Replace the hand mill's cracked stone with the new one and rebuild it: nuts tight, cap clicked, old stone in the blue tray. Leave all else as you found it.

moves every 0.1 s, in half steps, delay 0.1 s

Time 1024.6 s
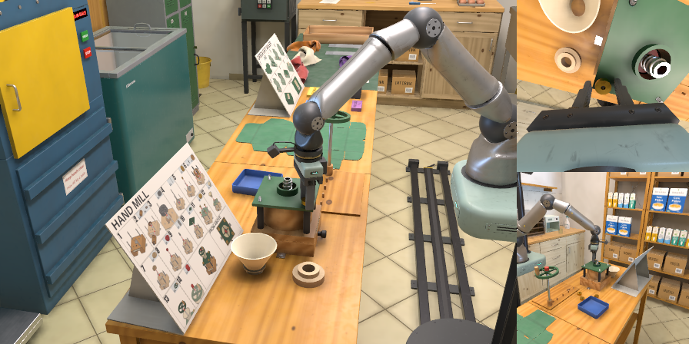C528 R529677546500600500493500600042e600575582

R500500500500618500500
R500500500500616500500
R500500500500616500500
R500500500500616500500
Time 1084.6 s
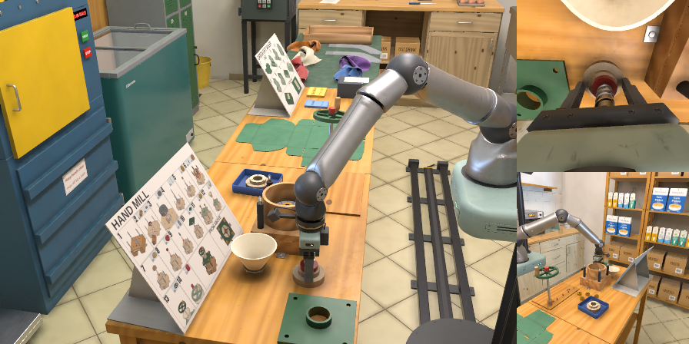C528 R529709518500600500509500600070e588598562

R500498500500500500460
R500498500500500500460
R500500500500500500490
R500500500500500500490
R500500500502500500490
hold
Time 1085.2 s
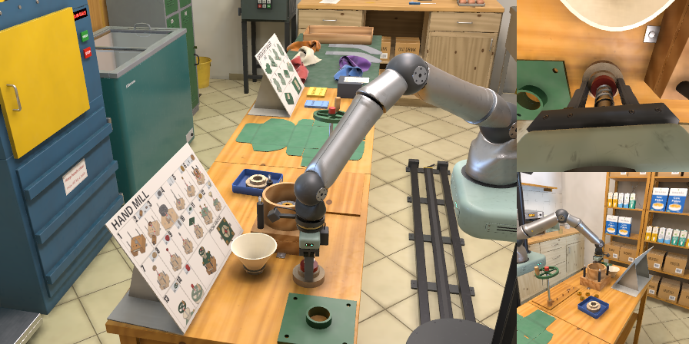C528 R529709518500600500509500600053e588598562

hold
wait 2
R500480500
R500458500
R500428502
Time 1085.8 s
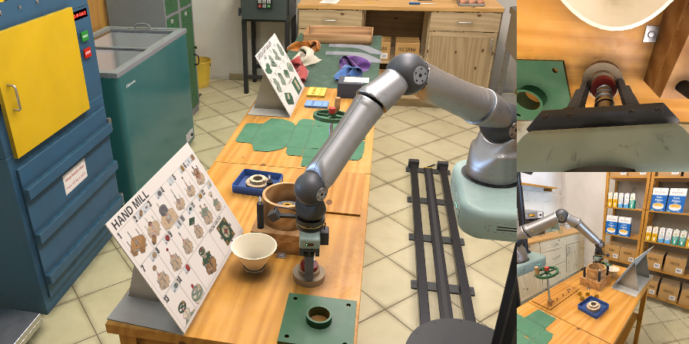C528 R529708518500600501509499600053e589597562

R499408506
R497398510
R496396516
R493400525500502500500
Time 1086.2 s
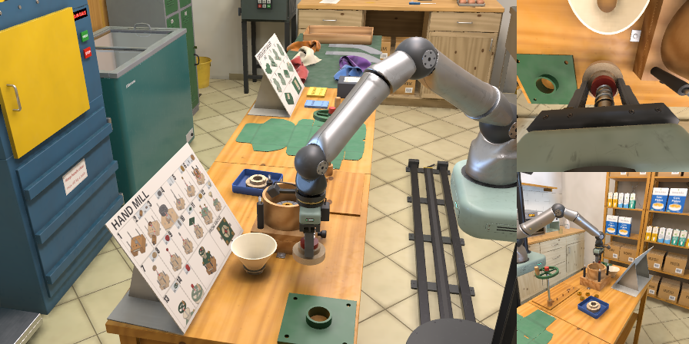C528 R529690520500600501509499600053e594587565

R490404535500504500500
R486416551500504500500
R485430563500504500500
R481450578500506500500
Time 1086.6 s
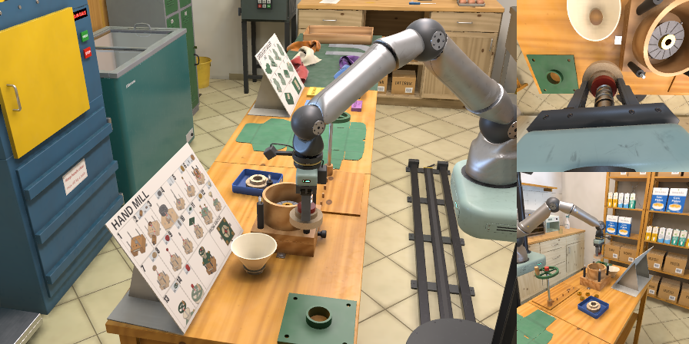C528 R527669527500600500511500599053e599578571

R478468588500508500500
R476490594500508500500e497492548
R476508596500508500500
R478524592500508500500
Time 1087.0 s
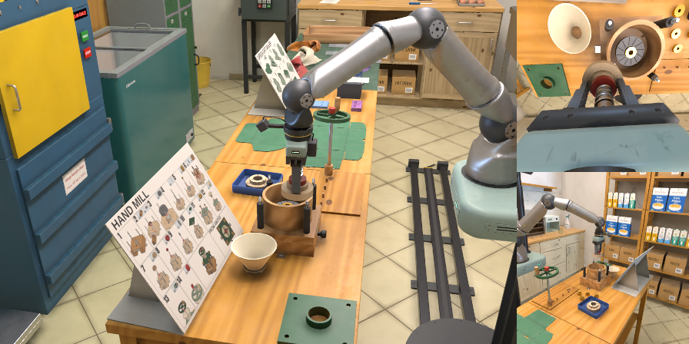C528 R522662546500600500517500599053e601575581

R481534578500506500500
R486540553500504500500
R493544531
R498548514
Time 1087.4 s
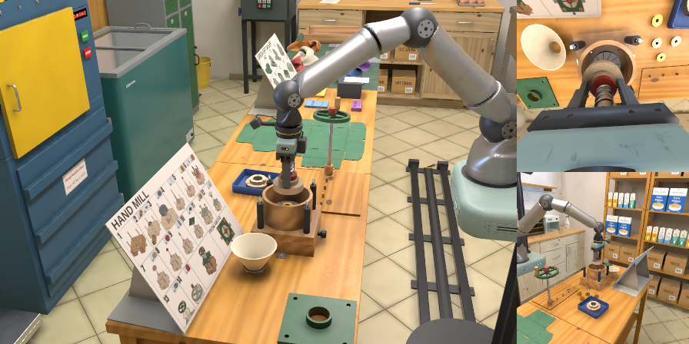C528 R518670563500600500521500598053e598576588

R499550506
R500540500
R500528498
R500512498
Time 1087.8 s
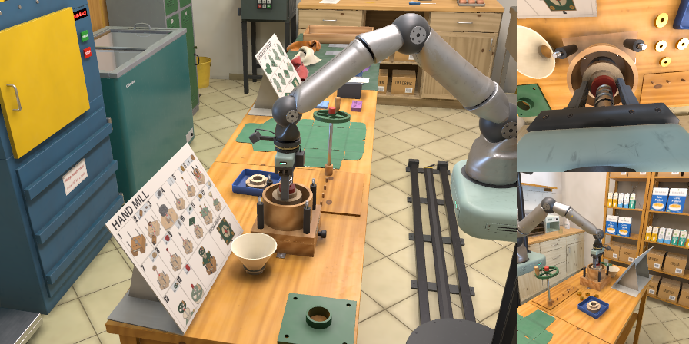C528 R517681565500600500521500598053e594580588

R500502500
hold
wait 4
R502502500
R502508500
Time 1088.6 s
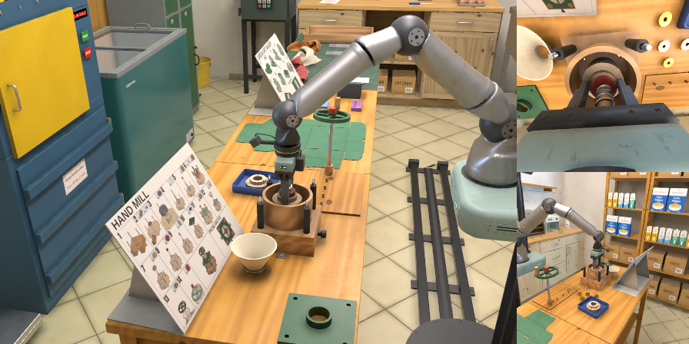C528 R517683565500600500521500598053e594581588

R502510500
R500510500
R500510500
R500510500
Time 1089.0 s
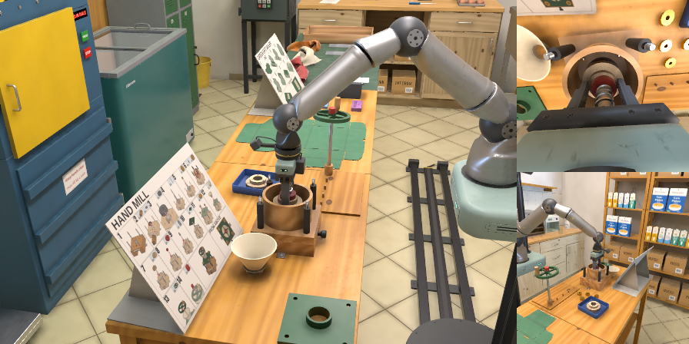C528 R518685565500600500521500598053e593582588

R500504500
hold
hold
R500504500500500500517
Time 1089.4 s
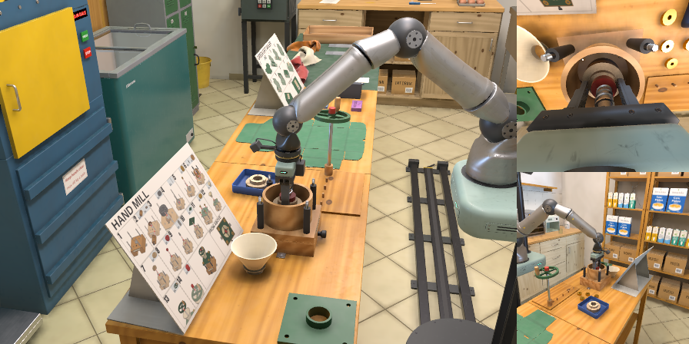C528 R518686565500600500521500598053e592582588

hold
hold
hold
R500490500
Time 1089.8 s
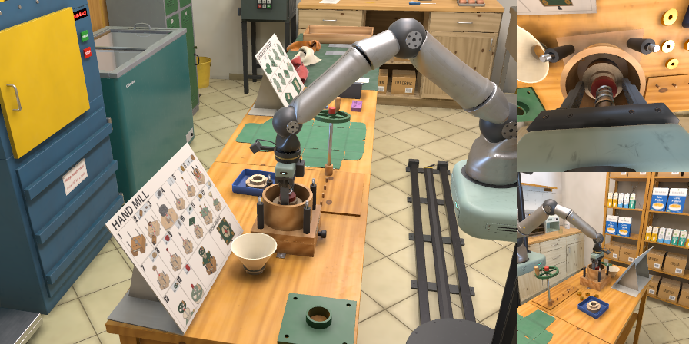C528 R518687565500600500521500598070e592583588

R500470500
R500450500
R500436500
R500434498
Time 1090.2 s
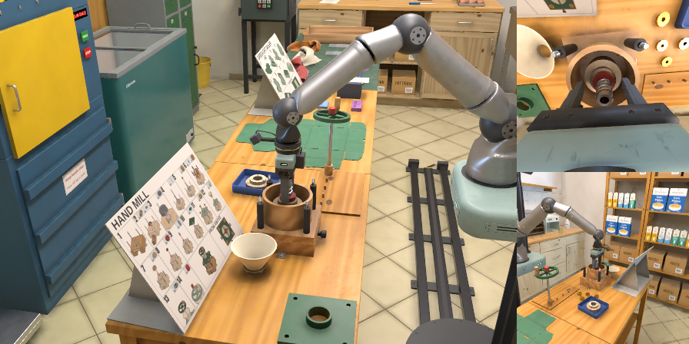C528 R518679565500600500521500598070e594580588

R503440494
R502450480
R506464460
R511476437
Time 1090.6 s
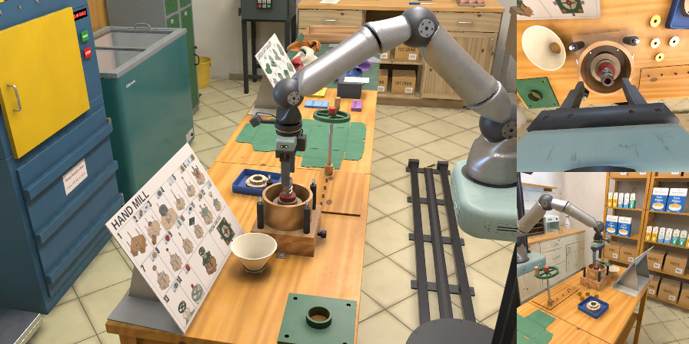C528 R518667562500600500521500598070e599576587

R513484415
R514492405
R515500401
R515506401500500500503
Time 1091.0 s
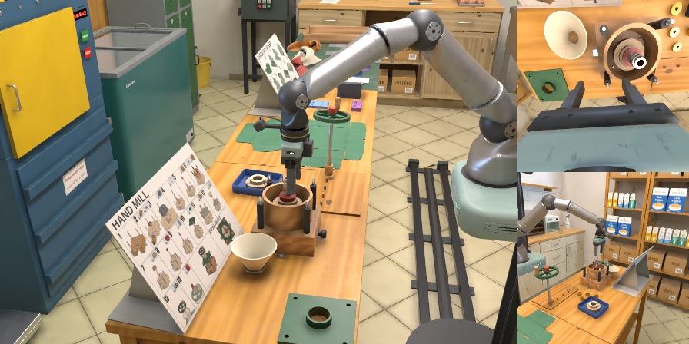C528 R521664543500600500521500598070e599576580

R517512401
R517516401
R515518401
R514520403
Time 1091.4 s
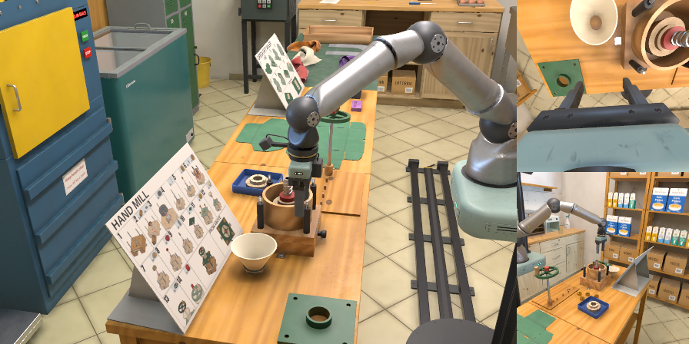C528 R525666521500600500521500598073e598581568

R516526405
R516530405
R514536407
R514544411500500500503
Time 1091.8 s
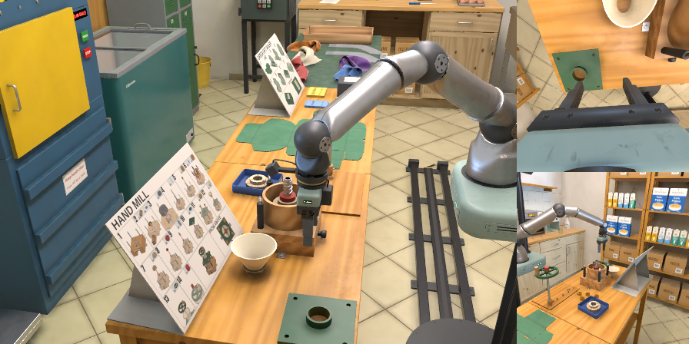C528 R528672500500600500521500598073e597589556

R513554415
R510562427
R508570445
R506568464
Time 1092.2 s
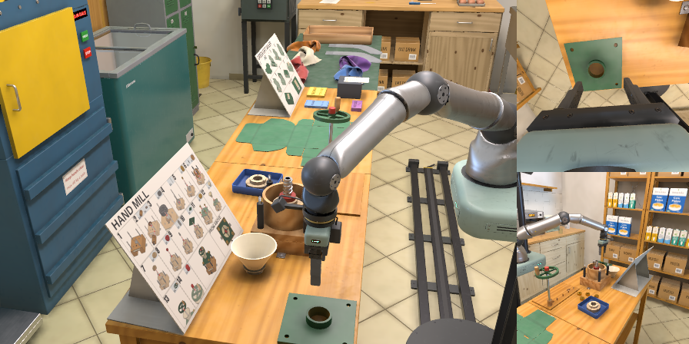C528 R531685482501600501521499598076e595603543

R504558480
R501538492
R500516498
hold
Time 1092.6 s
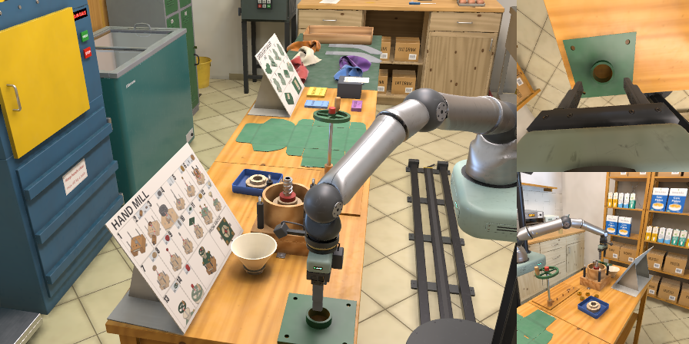C528 R532696478500600501522499598076e594612539

R500500500
hold
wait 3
R500514500
R500530500
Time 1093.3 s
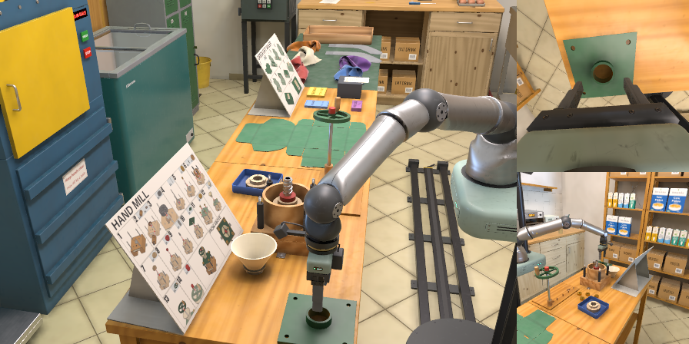C528 R532696478500600500521500598076e594612539

R500544500
R500548500
R500548500
R500542500
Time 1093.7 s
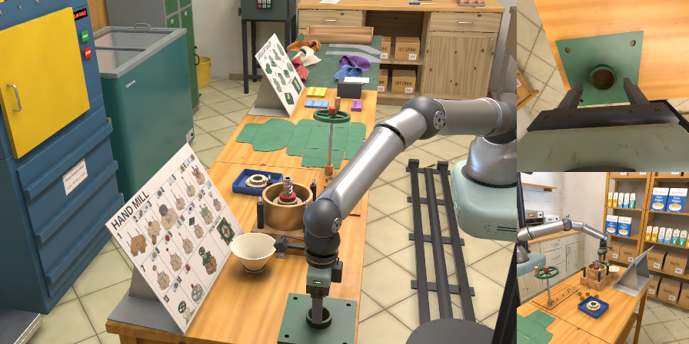C528 R532706479500600501521499598076e593616538

R500530500e492518503
R500522500
hold
hold
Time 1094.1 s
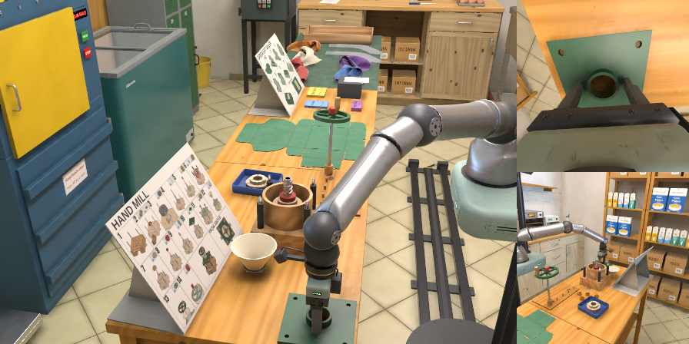C528 R532712479500600500521499598076e592621538

R500500500500500500460
R500500500500500500460
R500500500500500500460
R500500500500500500490
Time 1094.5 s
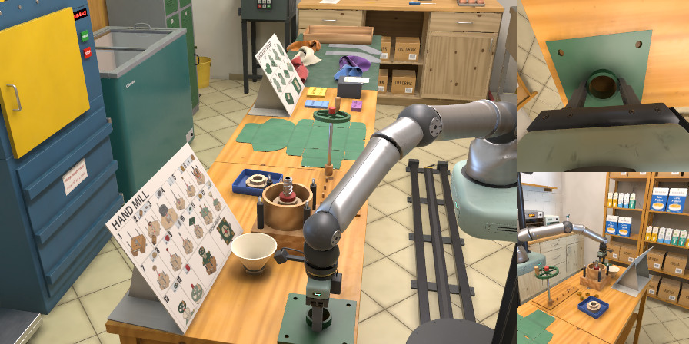C528 R532712478500600500521500598057e591621538

R500500500500500500490
R500500500500500500490
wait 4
R500482500
R500458502
R497428510
R496410522
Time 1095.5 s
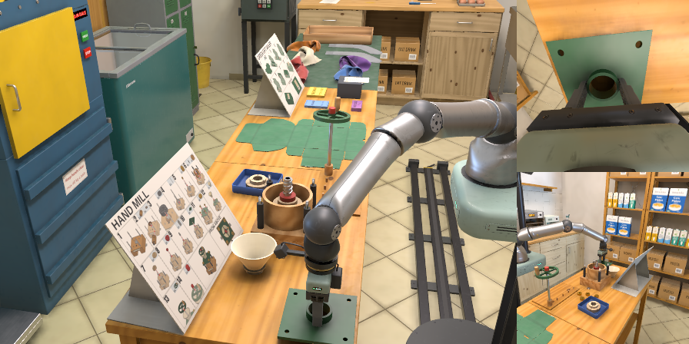C528 R532706479500600501521499598057e592618538

R494406540
R492412555
R489420569
R488428577
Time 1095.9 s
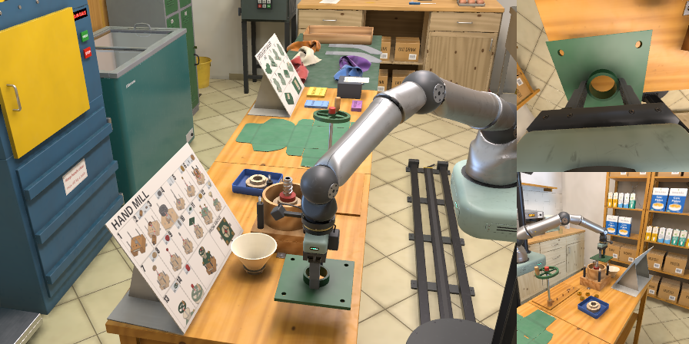C528 R530687489500600500521500598057e593603545

R487436583
R487442585
R484448589
R484452593
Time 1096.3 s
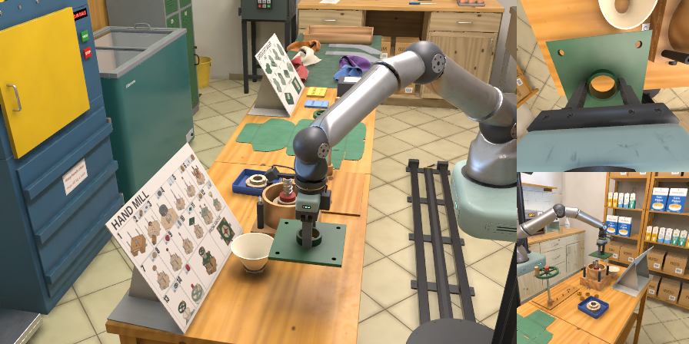C528 R527674507500600500521500598057e595590557

R486458595
R486460595
R486464595
R486468597
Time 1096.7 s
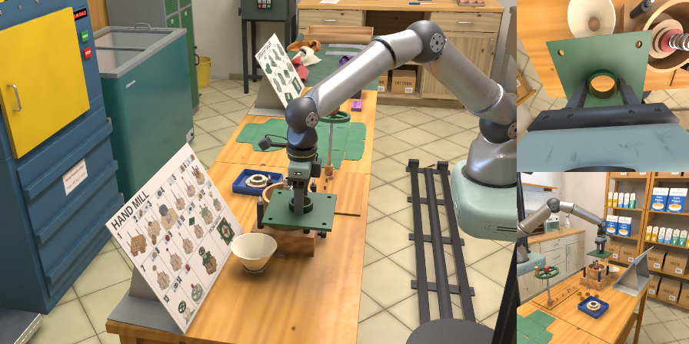C528 R523666528500600500521500598057e598580569

R485472599
R483474599
R484484597
R484492591
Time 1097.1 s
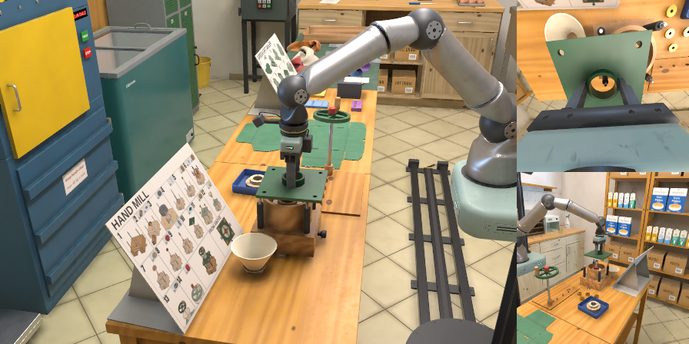C528 R520661550500600500521500598057e600575580

R490504573
R493516549502502500500
R495532526e488510517
R499542510e485514510
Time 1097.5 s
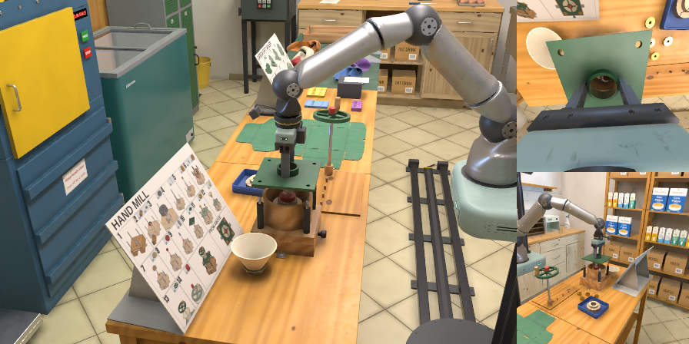C528 R517663564500600501522499598057e600574587

R502538504e488512503
R500524500e492508499
R500512500e496504500
Re498500500
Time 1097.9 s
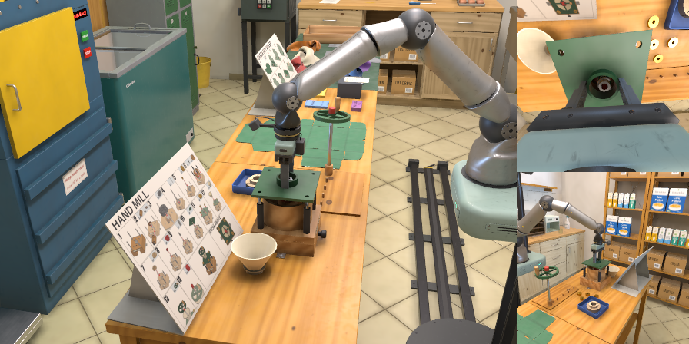C528 R517671565500600501522499598057e597577588

hold
hold
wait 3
R502498500498500500500
R502502500
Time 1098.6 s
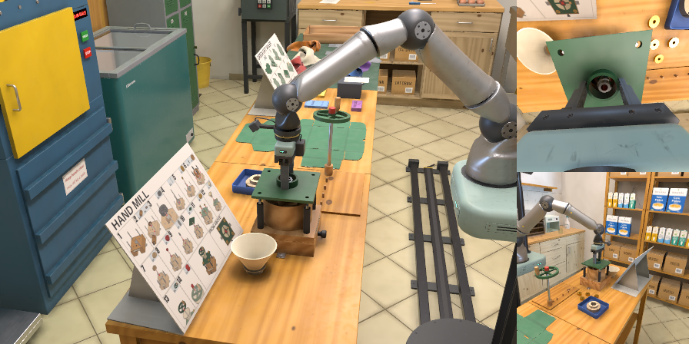C528 R517672565500600501522499598057e597577588

R502508500
R500514498500502500500
R500512498
R500510500
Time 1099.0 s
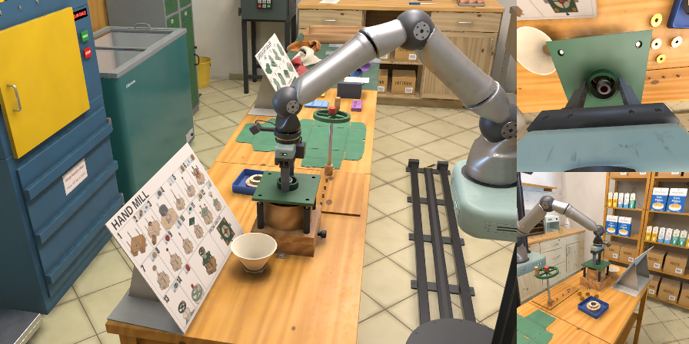C528 R518674565500600500523500597057e596578589

hold
R500502500500498500500
R500500500500496500500
R500500500
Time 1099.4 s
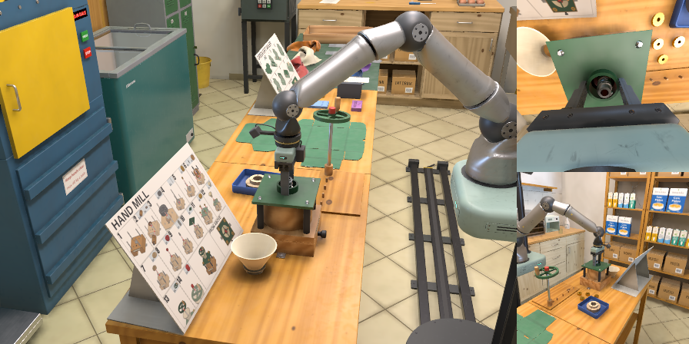C528 R518676565500600500522500597057e596579588

R502500500
R502502500500502500500
R500502500
R500502500
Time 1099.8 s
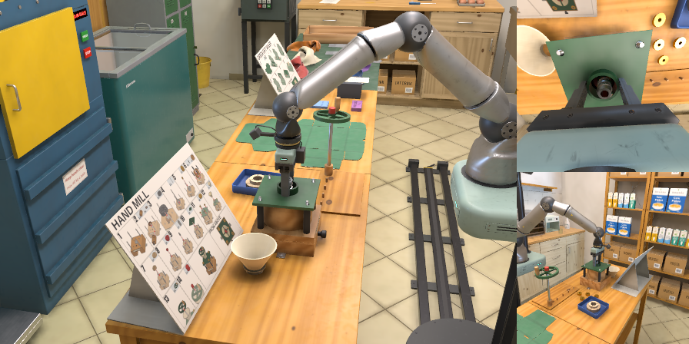C528 R518677565500600500522500598057e595579589

R500500500
hold
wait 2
R500502500500500500518
hold
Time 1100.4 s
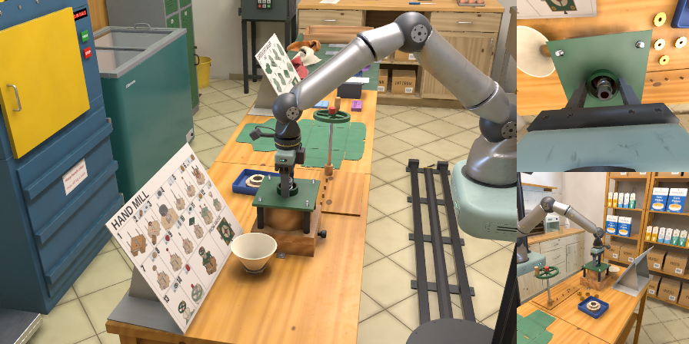C528 R518678565500600500522500598057e595579588

hold
hold
R500490500
R500472500
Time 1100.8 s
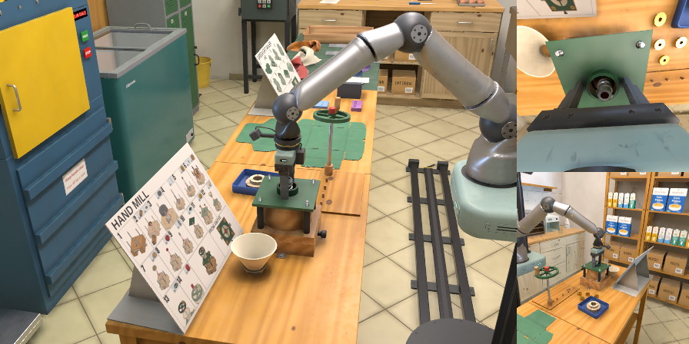C528 R518678565500600500522500598075e595579588

R502454504500498500500
R501442510500492500500
R499446524500482500494
R499462542500470500500
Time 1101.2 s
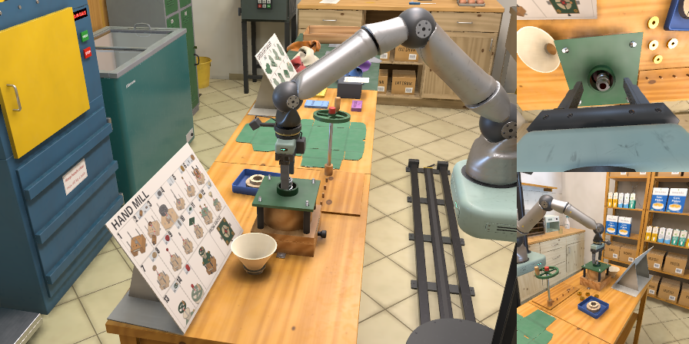C528 R518669566500600500519500598075e598576589

R497482564500454500486
R497500584500440500500
R498520592500432500492
R498538592500432500500
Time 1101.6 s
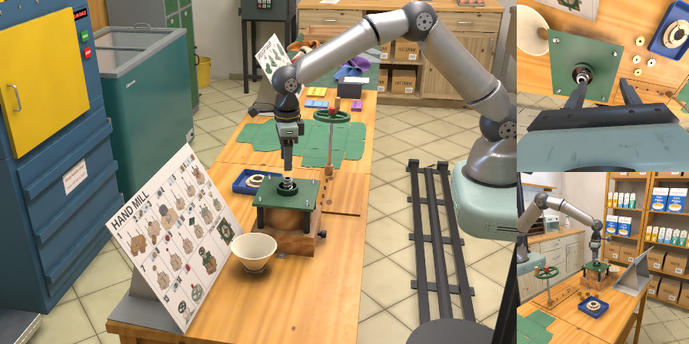C528 R517664579500600500486500599061e600574598

R497554588500436500494
R498566578500442500500
R499576566500452500496
R498586554500462500500
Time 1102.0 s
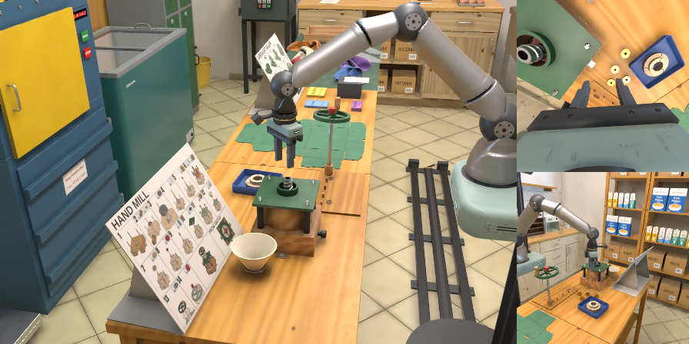C528 R517675598500600500441500581047e598578610

R498592540500470500500
R499594526502480500500
R500584514502488500500
R499568508
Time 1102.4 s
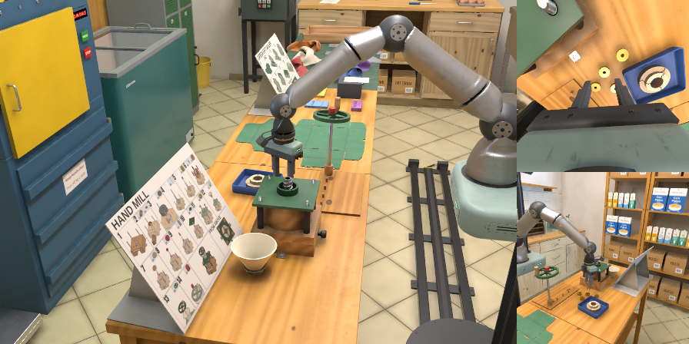C528 R516695608500600500423500564043e592588617

R500544504
R500518500
hold
hold
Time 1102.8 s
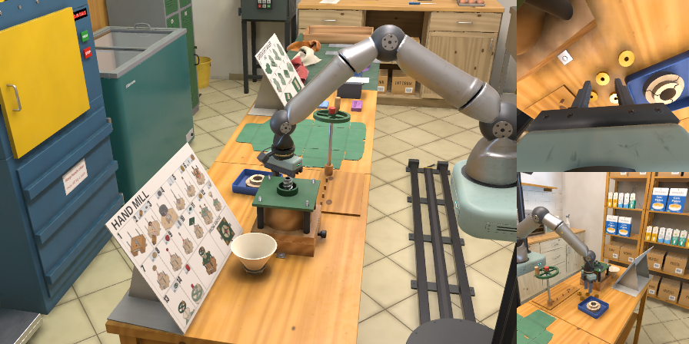C528 R516705609500600500422500563043e588593618

R500500500
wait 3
R500512500
R500526500
R500532500
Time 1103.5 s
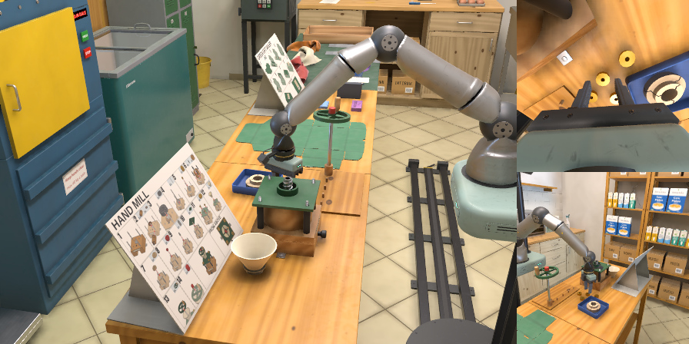C528 R516707609500600500422500563043e588593618

R500530500
R500526500
R500520500
hold
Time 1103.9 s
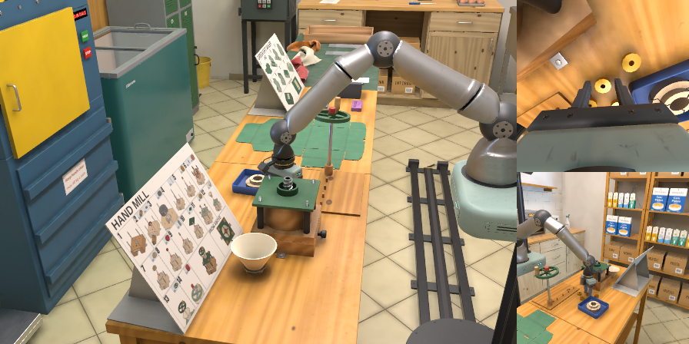C528 R516714609500600500422500563043e586597618

hold
R500500500500500500460
R500500500500500500460
R500500500500500500468
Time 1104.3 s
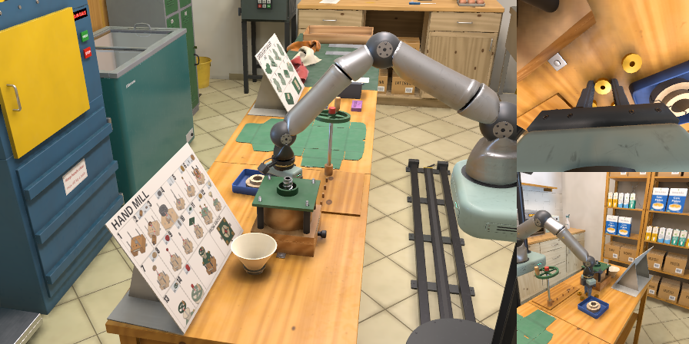C528 R516714609500600500422500563027e585598618

hold
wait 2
R500480500
R500456500500498500500
R501428494500494500500
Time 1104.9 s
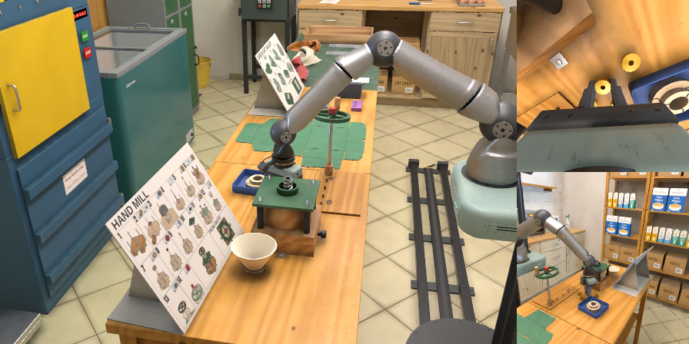C528 R516711609500600500422500563027e586597618

R503410488500486500500
R505400476500474500500
R508402465500462500500
R512408449500448498500e532460497
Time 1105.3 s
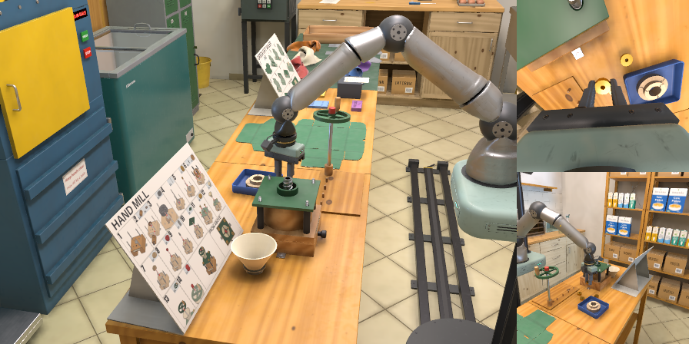C528 R517691605499600500413499550027e593586617

R513416435500436498500
R514428425498426500500
R517438417498418500500
R517450417500414500500
